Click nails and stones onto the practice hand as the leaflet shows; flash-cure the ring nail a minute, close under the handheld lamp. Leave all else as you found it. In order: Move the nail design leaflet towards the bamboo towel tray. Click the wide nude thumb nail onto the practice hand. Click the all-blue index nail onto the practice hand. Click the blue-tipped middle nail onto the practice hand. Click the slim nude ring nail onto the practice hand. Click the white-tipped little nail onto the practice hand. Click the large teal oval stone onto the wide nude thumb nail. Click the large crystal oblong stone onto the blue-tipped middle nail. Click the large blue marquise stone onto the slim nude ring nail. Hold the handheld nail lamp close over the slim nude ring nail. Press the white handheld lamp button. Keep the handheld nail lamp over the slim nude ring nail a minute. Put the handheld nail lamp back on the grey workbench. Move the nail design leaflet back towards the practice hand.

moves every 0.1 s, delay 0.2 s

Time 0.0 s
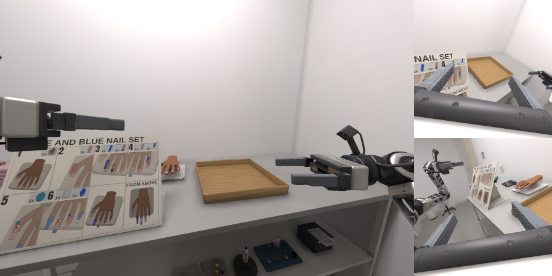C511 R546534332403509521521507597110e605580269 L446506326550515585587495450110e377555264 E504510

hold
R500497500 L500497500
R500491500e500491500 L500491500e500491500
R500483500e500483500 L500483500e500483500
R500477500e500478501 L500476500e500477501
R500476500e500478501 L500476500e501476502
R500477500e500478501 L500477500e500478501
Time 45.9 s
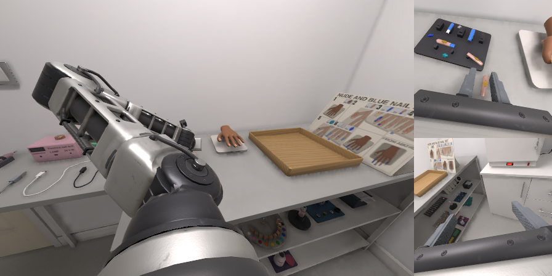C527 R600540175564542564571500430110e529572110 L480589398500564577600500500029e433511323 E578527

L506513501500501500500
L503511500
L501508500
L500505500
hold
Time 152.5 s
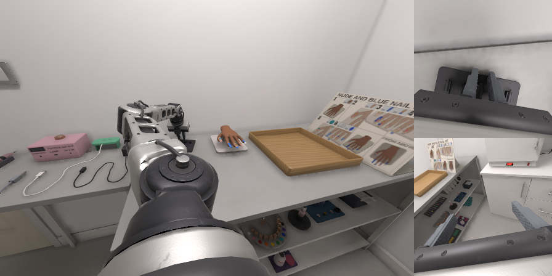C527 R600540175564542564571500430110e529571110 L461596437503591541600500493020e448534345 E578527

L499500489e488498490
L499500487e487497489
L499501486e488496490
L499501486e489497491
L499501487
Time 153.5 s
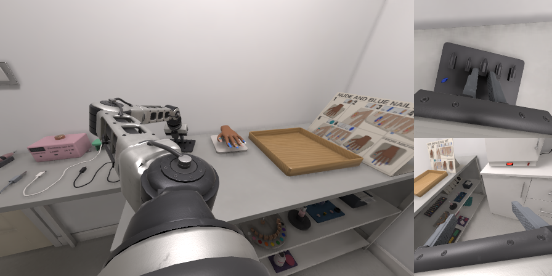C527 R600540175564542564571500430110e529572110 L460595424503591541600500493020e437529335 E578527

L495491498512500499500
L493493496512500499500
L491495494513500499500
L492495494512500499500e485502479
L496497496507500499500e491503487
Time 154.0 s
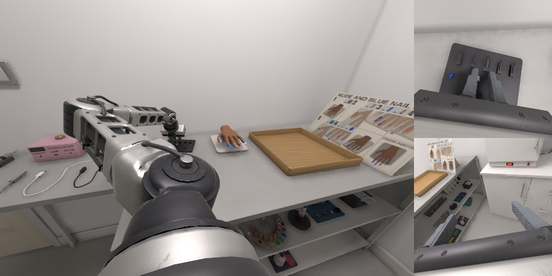C527 R600540175564542564571500430110e529571110 L457591422504581559600501493020e429526326 E578527

hold
hold
hold
L500505502498495500500
L501510505497491500500
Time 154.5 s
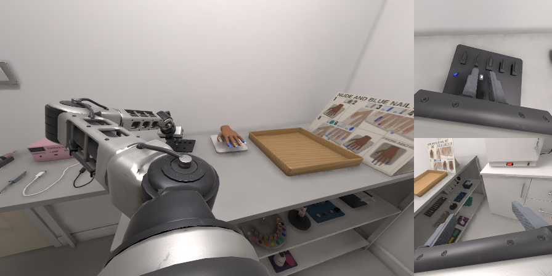C527 R600540175564542564571500430110e529572110 L456590421504577564600500493020e427527322 E578527

L501511504498493500500
L500509501
L499505499
hold
hold
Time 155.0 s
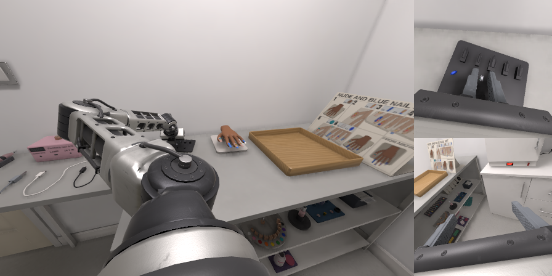C527 R600540175564542564571500430110e529572110 L456595422499578562600500502020e430528326 E578527

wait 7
L500499500500500500480
hold
hold
hold
hold
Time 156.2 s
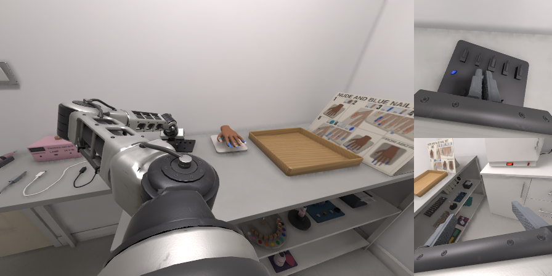C527 R600540175564542564571500430110e529572110 L456595422499578562600500502007e430528326 E578527

hold
L500488500
L503477499
L517475493499499500500
L533480487500498500500e503489501
L544484483500497500500e505493505
L547487482500497500500
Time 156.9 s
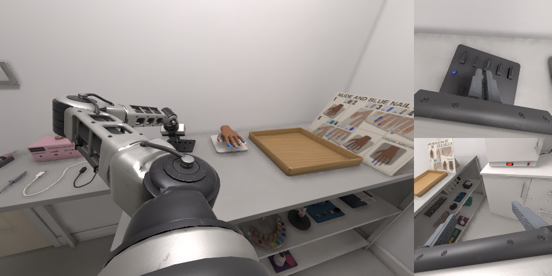C527 R600540175564542564571500430110e529571110 L462586420498579562600500503007e430523325 E578527

L548488481500497500500
L549488481500497500500
L549488481500497500500
L548488481500498500500
L548489481500498500500
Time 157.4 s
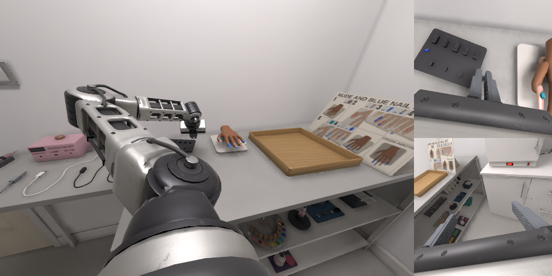C527 R600540175564542564571500430110e529572110 L487579410495578562600500509007e437520333 E578527

L548491481500497500500e525509525
L545496482500497500500
L542501484500498500500
L541505484500498500500
L541505484500498500500
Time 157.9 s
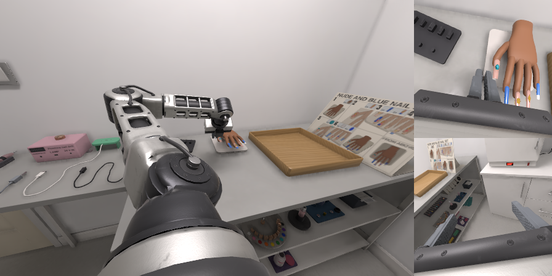C527 R600540175564542564571500430110e529572110 L513575400492578562599500514007e451524345 E578527

L541505484500498500500
L538505485500498500500
L524504490
L508501497500499500500
hold
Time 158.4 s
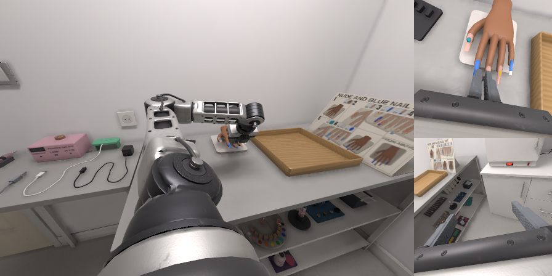C527 R600540175564542564571500430110e528572110 L534577391489578561599500517007e468532355 E578527

hold
L498503510
L496506518500501499500
L497507514
L499506505
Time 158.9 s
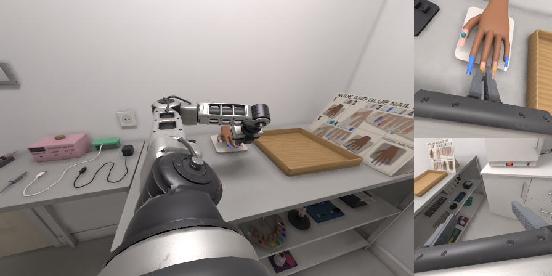C527 R600540175564542564571500430110e529572110 L534578394489578561598500518007e468532355 E578527

L500506501
L500507500499500500500
L500509499498500500500
L500512499497500501500
L500515499
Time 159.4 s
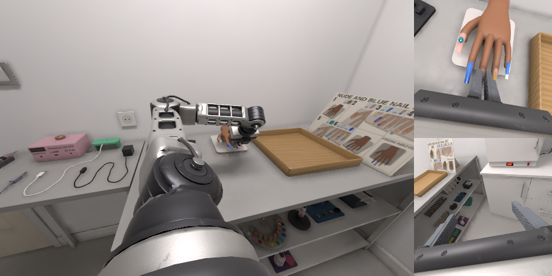C527 R600540175564542564571500430110e529572111 L534580397490578561598499518007e468532355 E578527

L500517498
L501518498496501501500
L501517499
L500514499496501501500
L500509499498501501500
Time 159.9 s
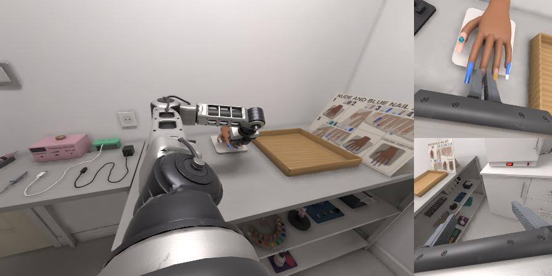C527 R600540175564542565571500430110e529572111 L534581397490578561598499518007e468532355 E578527

L500505500499500501500
L500502500499500501500
L500501500
hold
hold
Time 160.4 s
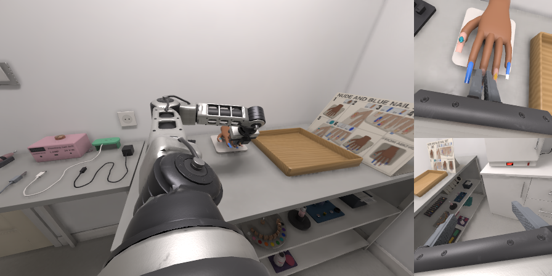C527 R600540175564542564571500430110e529572110 L533580397489578561598500518007e468531354 E578527

L500500500
hold
L500499500
hold
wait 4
L500499500501500500510
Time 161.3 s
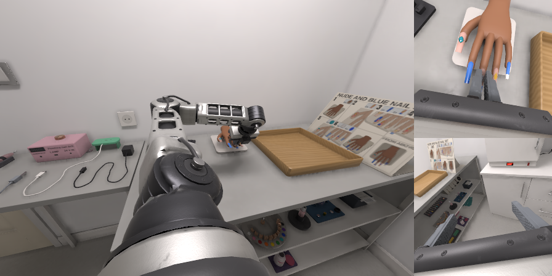C527 R600540175564542564571500430110e529572110 L533580397489579561598500517007e468531354 E578527

L500499500501500500508
hold
hold
L500497499
L501491497
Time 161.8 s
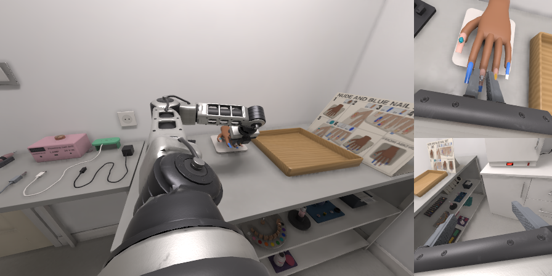C527 R600540175564542564571500430110e529572110 L533580397489578561598500518015e468531354 E578527

L490488500499503500500
L470490507498509500500e463486484
L455493513498514500500
L452494514498515500500
L453496514498515500500
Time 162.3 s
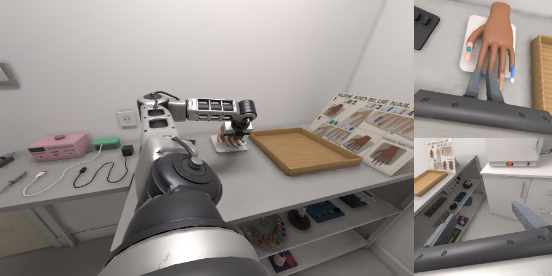C527 R600540175564542564571500430110e529572110 L522575399497579561600500506015e455526348 E578527

L453499514497515500500
L452502515497515500500e465498467
L452506515498516501500
L452509514498516501500
L452510514498515501500
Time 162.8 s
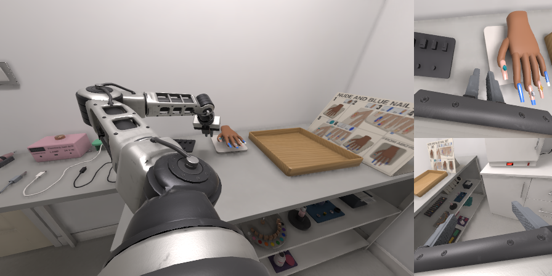C527 R600540175564542564571500430110e529572110 L497575407513582556597500477015e434521330 E578527

L453510514498515501500e485516484
L453510514498515501500e488521488
L452510513498516501500e492523493
L452509513499516502500e496524498
L452510514499516502500e502523506
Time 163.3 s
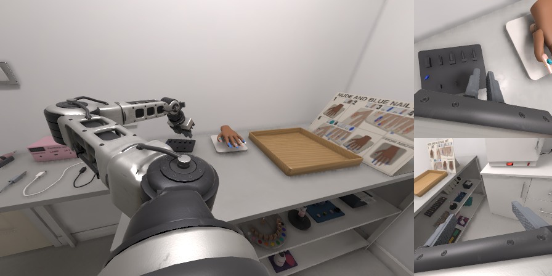C527 R600540175564542564571500430110e529572110 L470581414527584546587499451015e427530323 E578527

L453510514498516502500e508518513
L456512513498515502500e513514518
L462515511499513502500e516512521
L473514507500509502500e513509517
L487507503500504502500e507505509
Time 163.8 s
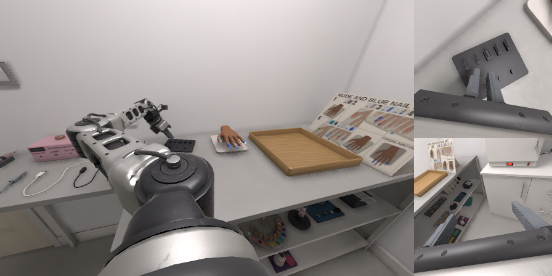C527 R600540175564542564571500430110e529572110 L446587421537586535570499429015e432540330 E578527

Le502502502
hold
L500500501500500500500
hold
L500500500
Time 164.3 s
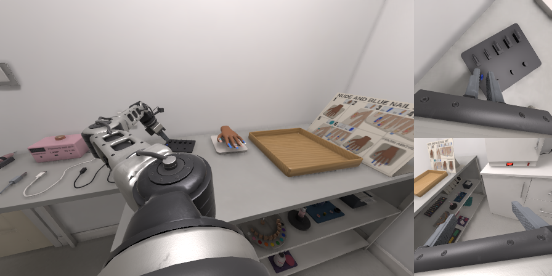C527 R600540175564542564571500430110e528572111 L443589422537587533567500426015e434542332 E578527

L500505499
L502512499500502500500
L503515500
L502513500
L500508499
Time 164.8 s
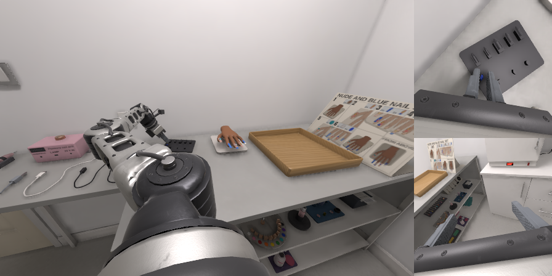C527 R600540175564542564571500430110e528572110 L444594422538587533566500425015e434544333 E578527

hold
L500501500
hold
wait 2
L499499501
hold
